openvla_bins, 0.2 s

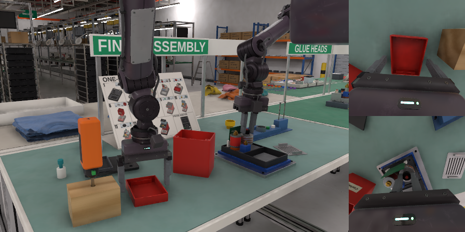R 260 49 1013, -6 95 29, 95 -3 30, 21. L -78 179 752, -1 97 23, -94 7 -34, 110. Base. Camera 374, 1 -97 -23

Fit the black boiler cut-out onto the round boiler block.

129 131 127 128 128 128 28 128 128 128 128 128 128 254 128 128 128
